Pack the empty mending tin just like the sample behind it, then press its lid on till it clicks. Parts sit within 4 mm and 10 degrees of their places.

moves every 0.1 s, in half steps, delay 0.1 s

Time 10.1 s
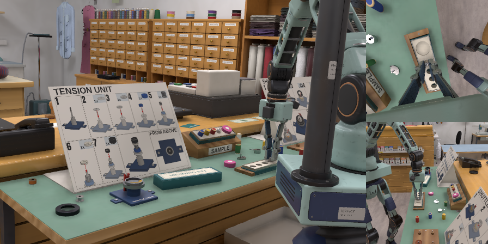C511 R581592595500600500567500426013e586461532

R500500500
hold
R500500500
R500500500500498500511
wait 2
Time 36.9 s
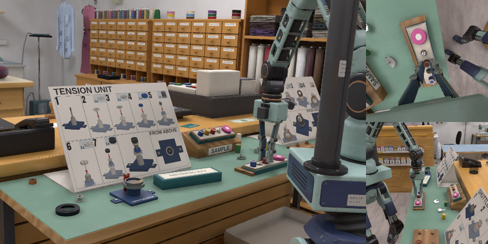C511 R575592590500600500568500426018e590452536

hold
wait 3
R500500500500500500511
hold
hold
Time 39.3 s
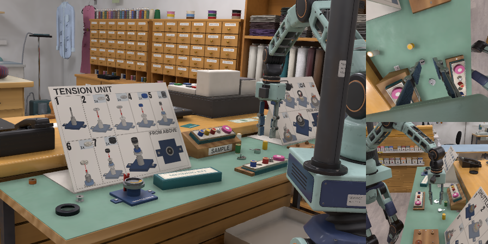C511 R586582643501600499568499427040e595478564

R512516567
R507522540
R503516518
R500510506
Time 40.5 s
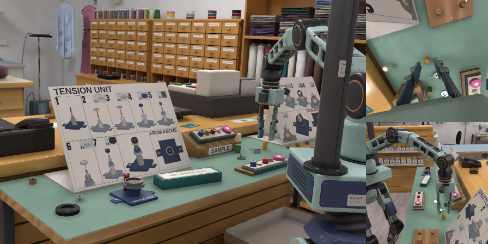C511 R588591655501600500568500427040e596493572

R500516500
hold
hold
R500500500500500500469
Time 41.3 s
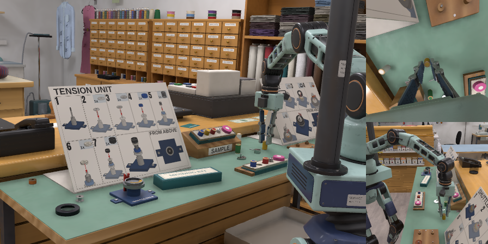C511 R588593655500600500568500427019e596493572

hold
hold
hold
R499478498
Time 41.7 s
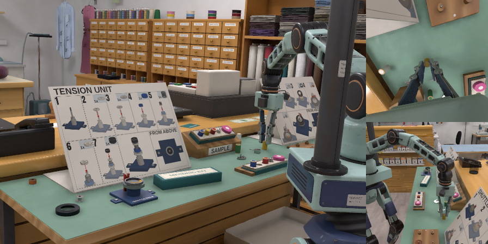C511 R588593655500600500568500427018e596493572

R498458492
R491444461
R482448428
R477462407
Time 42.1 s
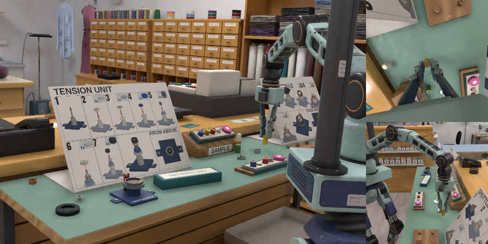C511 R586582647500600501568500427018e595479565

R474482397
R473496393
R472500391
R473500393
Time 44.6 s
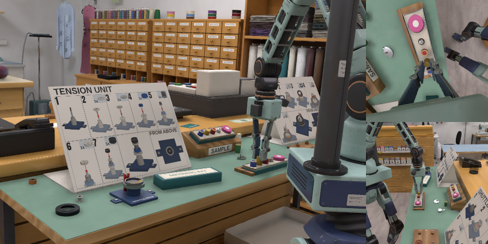C511 R569590584500600500568500426018e588450532

R500512500
R500510500
hold
R500500500
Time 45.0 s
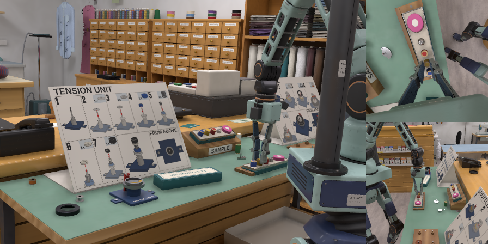C511 R569591584500600500568500426018e587451533

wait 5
R500500500500500500511
hold
hold
hold
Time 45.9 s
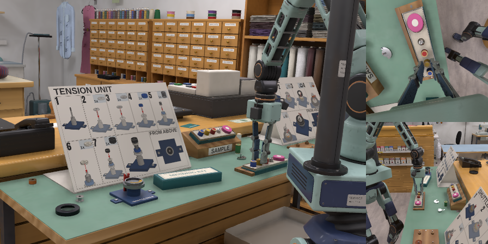C511 R569591584500600500568500426029e587451533

hold
hold
R497482497
R487464491500502500540
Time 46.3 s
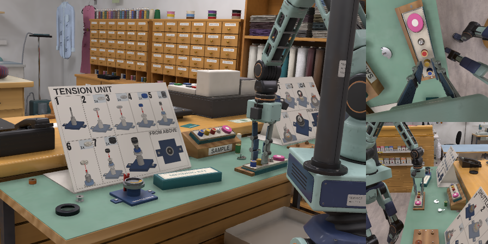C511 R569591584500600500568500426029e588450532

R462462473500504500500
R436472455500506500500
R419482445500508500500
R416492442498510501500
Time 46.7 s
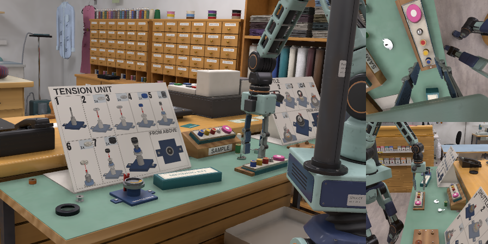C511 R559584577500600501565500424063e585447524

R416498444498510501500
R416500444500510500500
R418498444501508502500
R418500444499508502500
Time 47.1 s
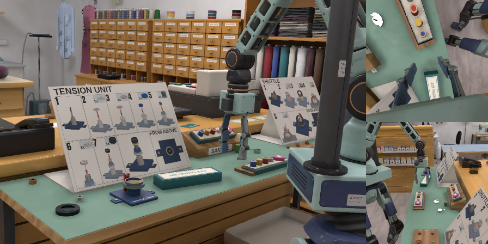C511 R540583565501600501559500419069e578448518

R418502444498510501500
R416502444498510501500
R416504444501508502500
R423510446501506502500
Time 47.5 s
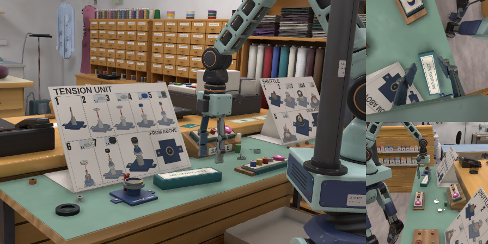C511 R519583551500600500553500415069e569450513

R443516459498504501500
R467522478
R486518494
R496510499
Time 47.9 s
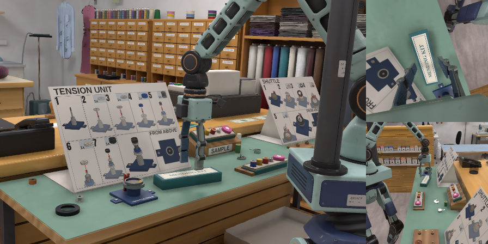C511 R511587545501600500551499414069e563454512

hold
hold
hold
R500508500
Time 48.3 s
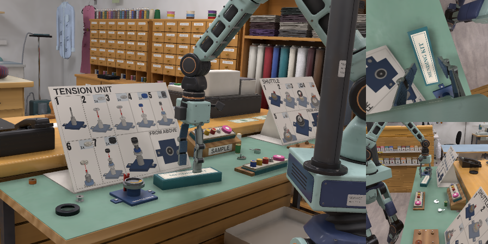C511 R510588545500600500551500414069e563454512

R499516502
R499526502
R499530502
R501526502500502500500
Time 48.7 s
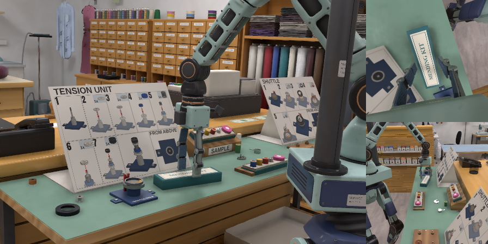C511 R510594545500600499551499414069e560457513

R501518502
R500510500
hold
hold
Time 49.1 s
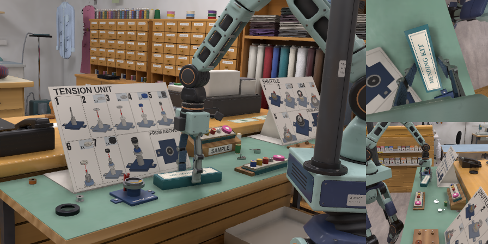C511 R510596546500600499550499414069e558458514

R500498500500500500475
hold
hold
hold
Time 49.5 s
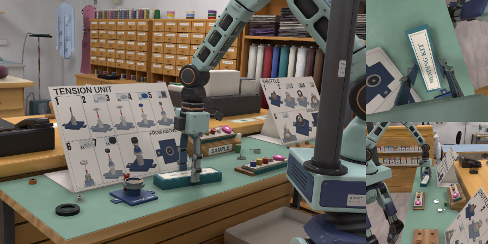C511 R510595546500600499550500414057e558458514

hold
hold
hold
hold
R500480500
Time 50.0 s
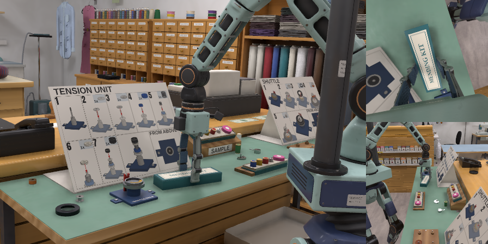C511 R510595546500600499550499414056e558458514

R505456503
R526438518500496500500
R549434534498494501500
R570452551496492499500
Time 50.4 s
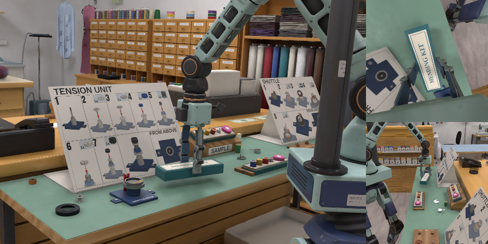C511 R514585548500600500552500415056e568451513

R580474559493492496500
R585490562493492496500
R586498564493492496500
R588500563493492496500
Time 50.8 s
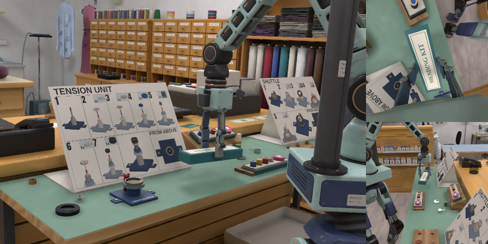C511 R534580563502600494558494419056e576449519

R588500563495492495500
R588500565495490495500
R586500564495490497500
R586500566498492499500
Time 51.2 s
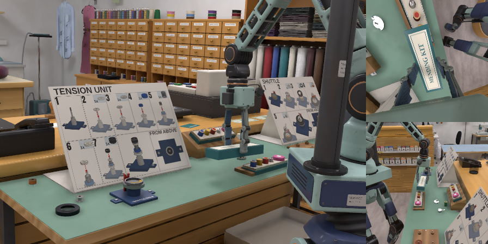C511 R554580577504599489563489423056e582450527

R588502565499492498500
R586508564499494498500
R580514557499494498500
R557524542
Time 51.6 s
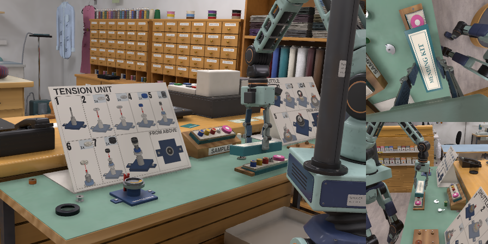C511 R571581589506599488567487426056e588453536

R531530523502500499500
R511522509
R502510501
hold
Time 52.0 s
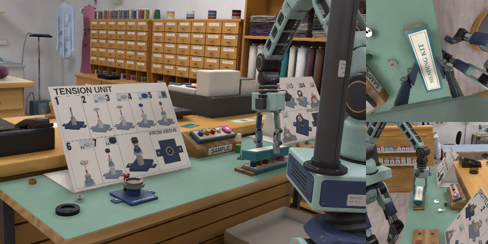C511 R577586594506599488567487427056e588455540

R498502501
R498500501
hold
hold
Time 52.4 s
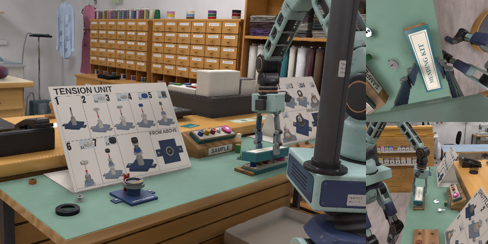C511 R577586594506599488567488427056e588455540

R500500500
hold
R500506500
R500510500
R500512500
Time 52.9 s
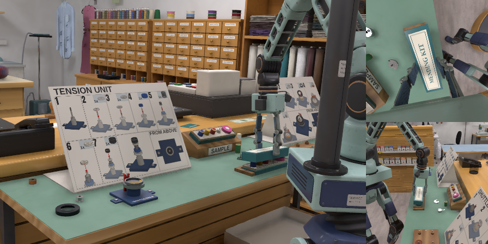C511 R577587594506599488567488427056e588456540

R500510500
R499506496
R500502492
R501502489502500499500
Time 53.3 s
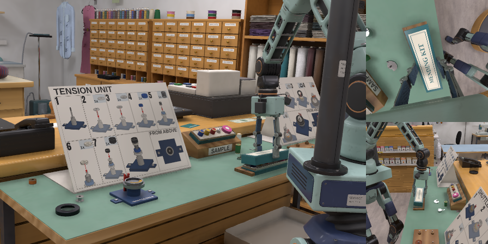C511 R577589593506599488567488427056e587456541

R502504491507500502500
R500506494510500506500
R503508495512500507500
R503508497512500507500
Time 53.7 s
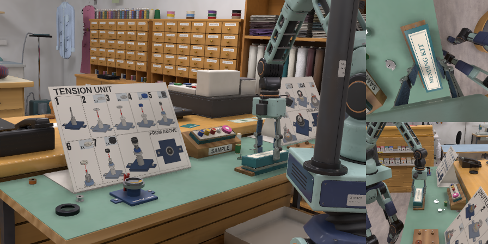C511 R577590591503600494567493426056e589453538

R501506498507500504500
R500504500503500503500
hold
R500500500500500500500
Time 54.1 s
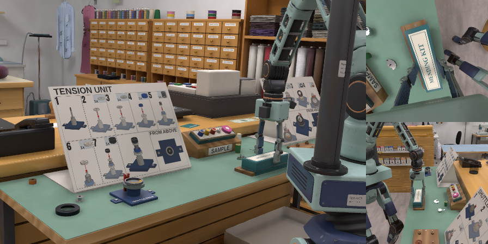C511 R577591591500600499568499426056e590452537

R500500500
hold
R500502500
R500506500
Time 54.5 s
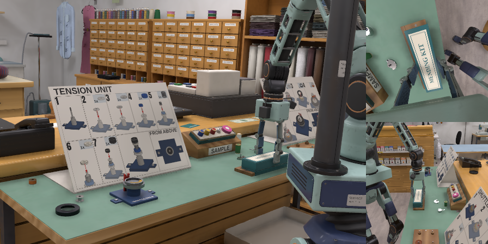C511 R577591591500600499568499426056e590453537

R500510500
R500516500
R500520500
R500524500
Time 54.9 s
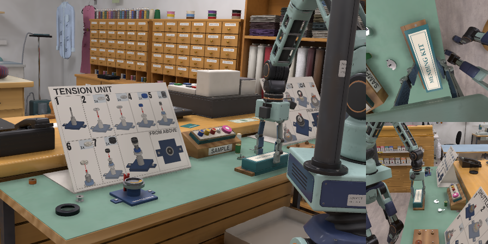C511 R577592591500600499568499426056e590453538

R501502502500500500500
hold
R500502500
hold
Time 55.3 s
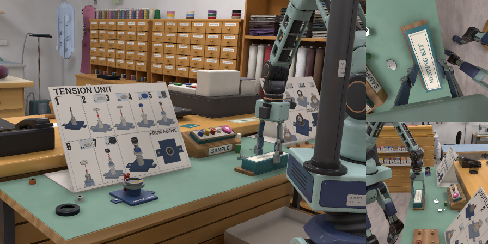C511 R577592591500600499568499426056e590453537

hold
hold
R499502498500500500515
hold
R500502500502500499500
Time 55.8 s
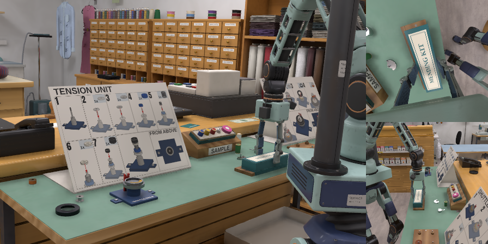C511 R577592591500600499568499426065e590453537

hold
R500498500
R500488500
R502476499
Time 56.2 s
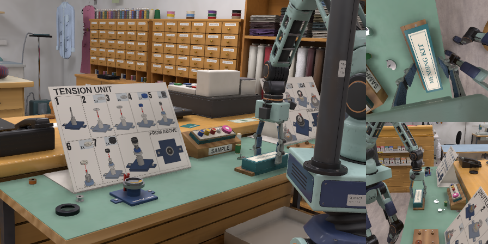C511 R577592591500600500568500426071e590452536

R501456498
R503436497
R506424492
R511424489
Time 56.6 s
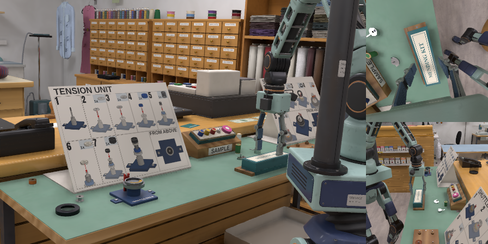C511 R578580591500600500568500426071e594447528

R516428483
R519434478
R518452481
R513470488
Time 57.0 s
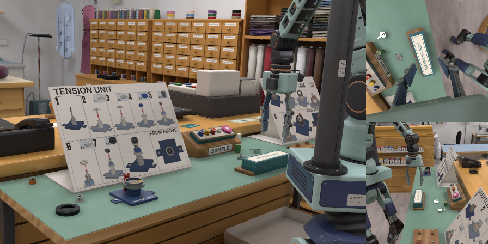C511 R582564586500600500568500426071e600441517

R505486496
hold
hold
hold
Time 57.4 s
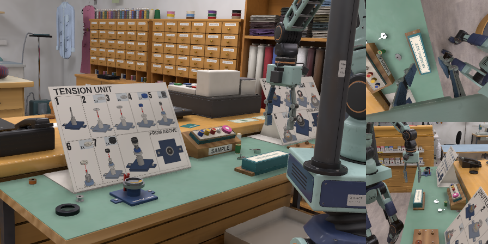C511 R582562586500600500568500426071e600441516

hold
hold
hold
hold
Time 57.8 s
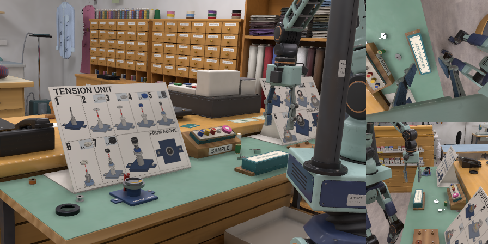C511 R582562586500600500568500426071e600441516

hold
hold
hold
hold
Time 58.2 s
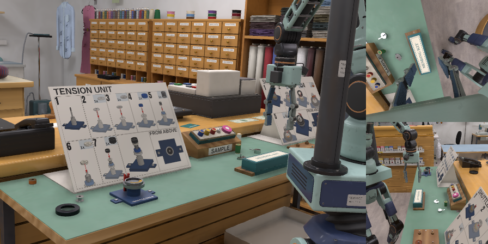C511 R582562586500600500568500426071e600441516

done
